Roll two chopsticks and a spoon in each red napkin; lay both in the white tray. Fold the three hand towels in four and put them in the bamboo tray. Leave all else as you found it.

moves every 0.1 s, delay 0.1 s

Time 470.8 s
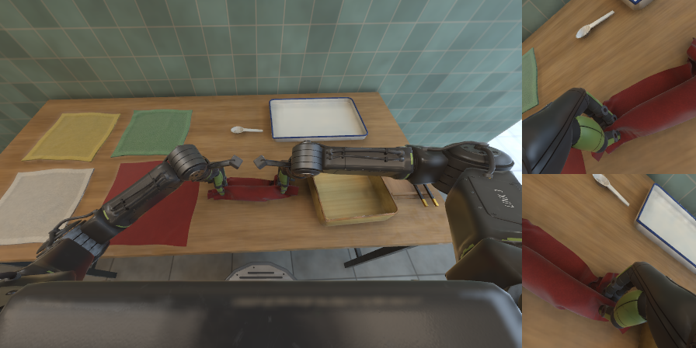C557 R522639324492596472498528596002t515535625i523551625m504552625r490543556l478542551e601575299 L472638325510596472503472404000t517465626i526451625m505453624r490457556l478458551e406606272 E500557

hold
hold
hold
hold
hold
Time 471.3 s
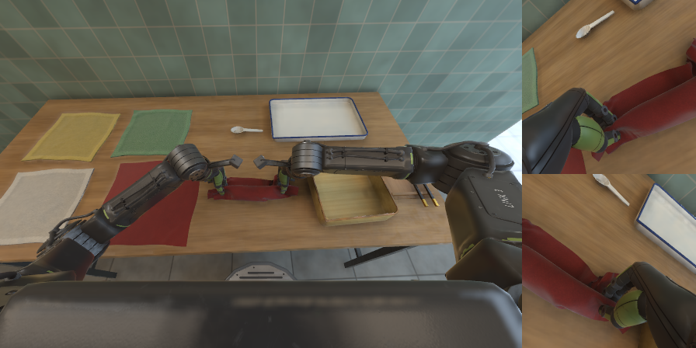C557 R522639324492596472498528596002t515535625i523551625m504552625r490543556l478542551e601574299 L472638325510596472503472404000t517465626i526451625m505453624r490457556l478458551e406606272 E500557

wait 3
R500500500500499500500t502521492i499493497m501493496r500500501l500500501 Lt501477491i495509496m500505496r500500501l500500501
Rt501499499i502513502m502512501r500499504l501499503 Lt499496497i499494501m501487501r500502503
Rt500473501i502531502m502534501r500498508l501498507 Lt498519500i500473502m501470502r500502506l501502505
R500499500t500463500i501538500m501538500r500499506l500499504 Lt498529500i500470500m500468501r500502509l501502508
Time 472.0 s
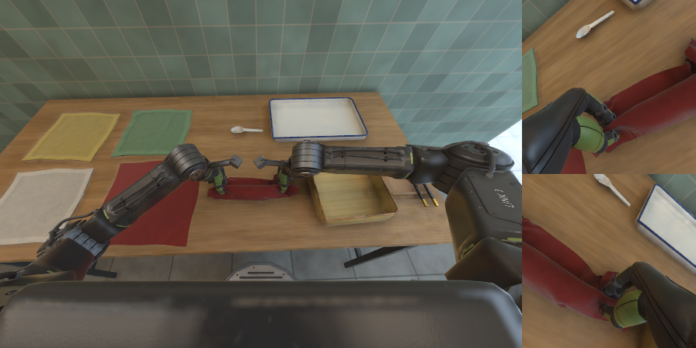C557 R522639324492595471497528596008t515536624i524558627m505559626r490542559l478541553e601574299 L472638325510596472503472404003t516464624i525446626m506445625r490459558l478459552e406606272 E500557

R500497501501500500500t500469499i499528498m500528498r500500502 L500498500t499527500i500473499m500475500l501502506
R501497502i498520497m500519498r500500502l500500502 L500497501501500501500t500513499i500481498m500483500l500501504
R501496502502500500500i498511498m500513499 L501496502503500501500i498487498m500487500
R500493502504500500500t500499500i500503499m500509499r500500502 L501493501504500500500m500491499l500500501
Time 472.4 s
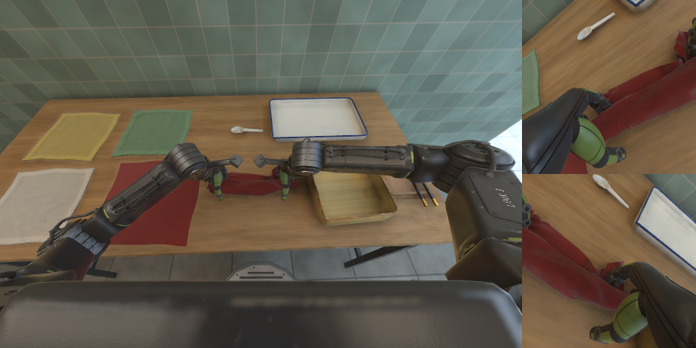C557 R522638325492596473497527596080t515500624i523595625m506594625r490541564l478540557e601574299 L472637326509596474503473404063t515492624i525414626m507415625r490460566l479461559e406606273 E500557

R500490501505500500500i500498500m500501500r500500502l501500501 L501491499504500500500i499500500m500497500
R500489500505500500500m500496501r500499501 L500490499505500500500i500503501m500503500
R500491500505500500500m500495501r500499501l500500501 L500491500505500500500i501504501m500504501
R500493501505500501500l500499501 L500493500505500500500m500503500
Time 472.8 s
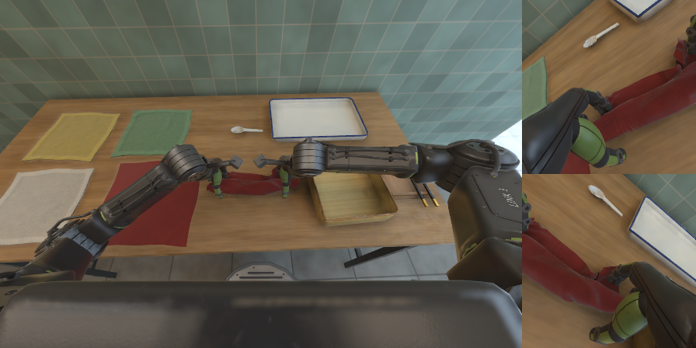C557 R522634326492598480497520598081t515499624i523595625m506597625r490540566l479540559e601573299 L472633326509598481503480402067t515493624i523412625m506411625r490460566l478461560e405605273 E500557

R500495501505500501500m500498500 L501495500505500500500
R500497501504500500500 L501496500504500500500m500501500
R501498501504500500500 L501497500504500500500
R500499501505500500500 L501498500505500500500
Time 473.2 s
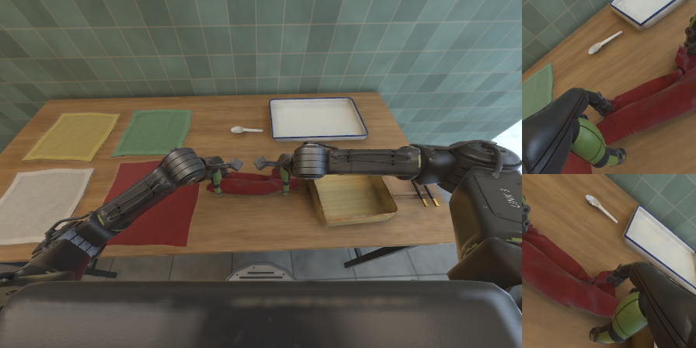C557 R522633327492599486497514599080t515500624i523595625m506594625r490540566l479539560e602573299 L472632327509599487503487401065t515493624i524414626m506413625r490460566l478461560e405605272 E500557

R500499501504500500500 L500499500504500500500
R500499500503500500500 L500500500503500501500
R501500501503500500500 L500500500503500501500
R501501501503500500500 L501500500503500500500
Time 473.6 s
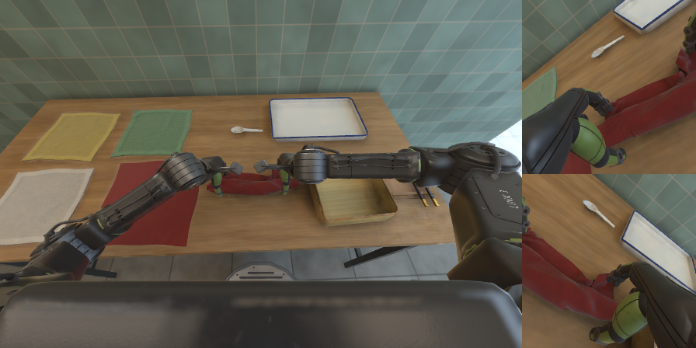C557 R522633328492599492497508600080t515500624i523595625m506594625r490540566l479539560e602574298 L473632328508599493503493400064t515493624i524414626m506414625r490460566l478461560e404606270 E500557

R500501501502500500500 L501501500
R500501501 L500501500501500500500
R500502501 L500502501
R500503501 L500503501
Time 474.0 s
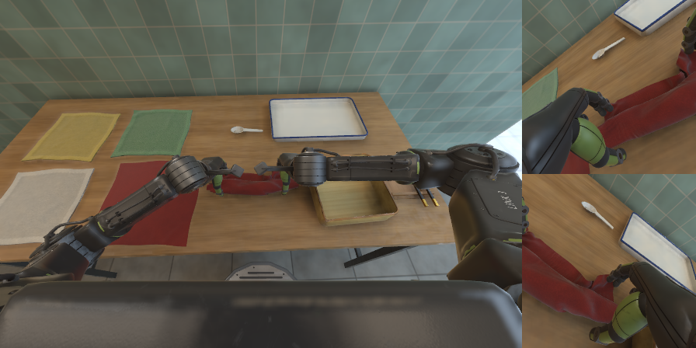C557 R522634329492599494497505600080t515500624i523595625m506594625r490540566l479539560e602575298 L473633328509600495503495400064t515493624i524414626m506414625r490460566l478461560e404606270 E500557

R500503500 L500504500
R500504500 L500504499
R500505499 L500504498
R500505499 L500505499
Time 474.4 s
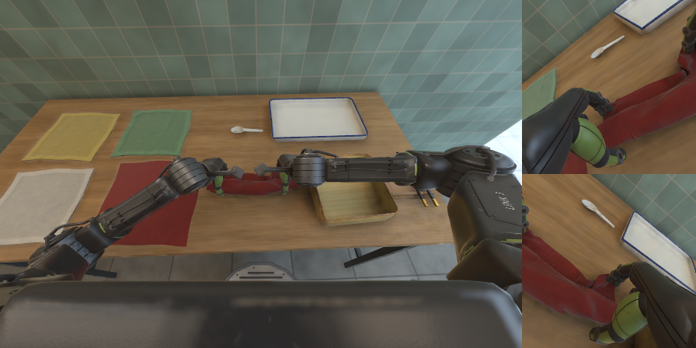C557 R522636330492599494497505600080t515500624i523595625m506594625r490540566l479539560e602576297 L473635328509600495503495400064t515493624i524414626m506414625r490460566l478461560e404607269 E500557

R500504499 L500504499
R500503499 L500503499
L500502499
hold
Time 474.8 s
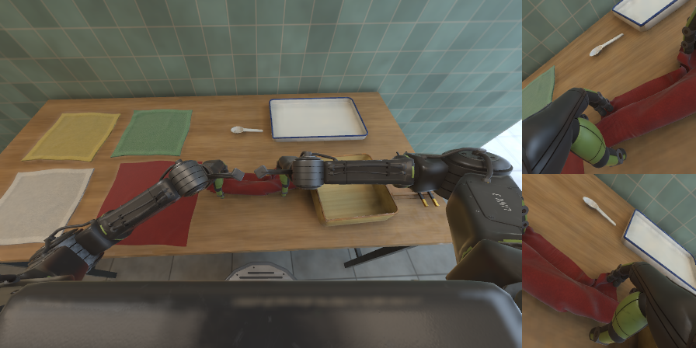C557 R522638330492599494497506600080t515500624i523595625m506594625r490540566l479539560e602577297 L473637329509600495503495400064t515493624i524414626m506414625r490460566l478461560e404607268 E500557

hold
hold
R500499501 L500498503t500502500i500497500m500498500
R500499503 L500498506
R500500503 L500500505m500498500
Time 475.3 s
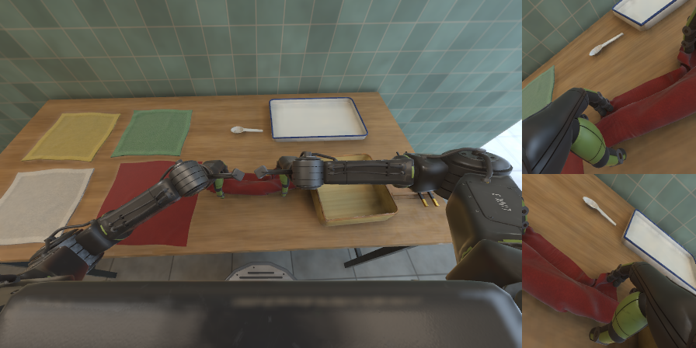C557 R522638330492599494497506600080t515500624i523595625m506594625r490540566l479539560e602577297 L473637329509600495503495400065t515493624i524413626m506413625r490460566l478461560e404607268 E500557

R500502502 L500502503
R500503500 L500503501
R500503499 L501503500
hold
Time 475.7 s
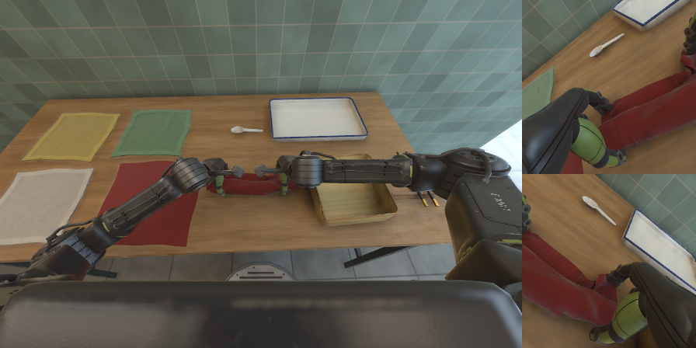C557 R522639331492599494497506600080t515500624i523595625m506594625r490540566l479539560e601577297 L472638331509600495503495400069t515495624i524411626m506411625r490460566l478461560e404607269 E500557

hold
hold
R500500499
L500500498
R500501499 L500501498
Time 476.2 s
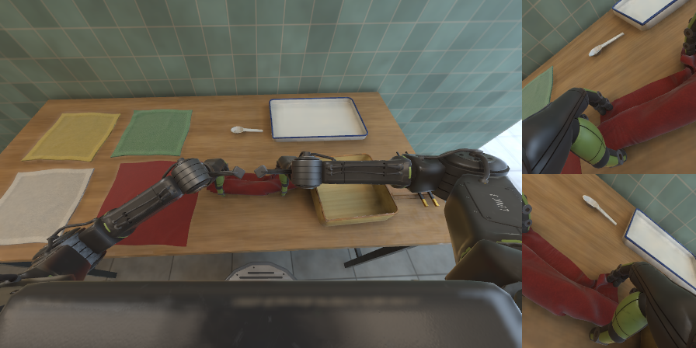C557 R522640331492599494497505600080t515500624i523595625m506594625r490540566l479539560e601578297 L473639331509600495503495400069t515495624i524411626m506411625r490460566l478461560e405607268 E500557

R500501499 L500501499
R500501499 L500501499
R500501499 L500501499
R500501499
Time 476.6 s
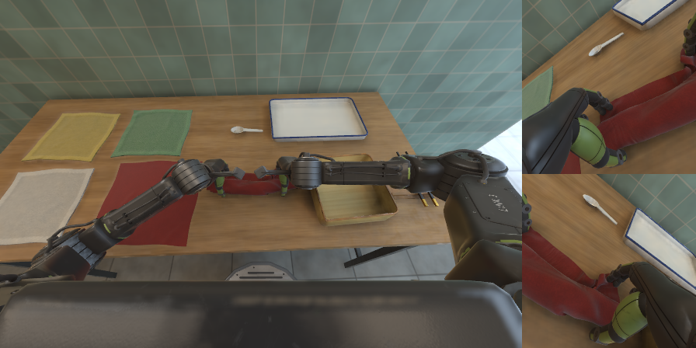C557 R522640331492599494497505600080t515500624i523595625m506594625r490540566l479539560e601578297 L473639331509600496503495400069t515495624i524411626m506412625r490460566l478461560e404607268 E500557

hold
L500501499
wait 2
Rt500506500i500493500m500495500 Lt500495500i500504500m500505501
hold
R500501498500500500500t500506500i501493500m500494500 Lt500495500i500504500m500505500
Rt500506500i500493500m500495500 Lt500496500i500504500m500505500
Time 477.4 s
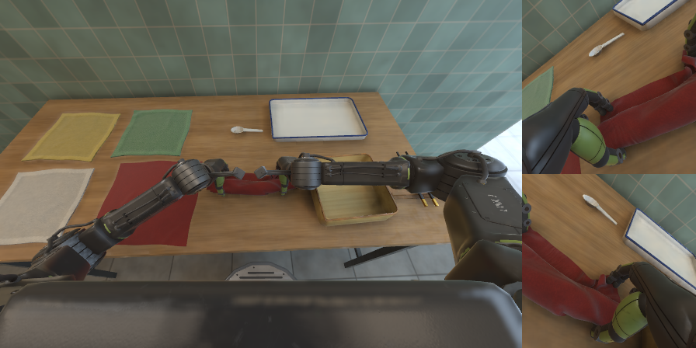C557 R522641331492600495497505600070t515505624i523588625m506590625r490540566l479539560e601578297 L473639331509600496503496400062t515491624i524415626m507414625r490460566l478461560e405607268 E500557

Rt500505500i500494501m500495501 L500501498500500500500t500496500i500504500m500505500
R501500498500500500500t500505500i500494500m500495501 Lt500496500i500504500m500505500
Rt500505500i500495500m500495501 Lt500496500i500505500m500505500
R500501499500500500500t500504500i500495500m500495500 Lt500496500i500505500m500505500
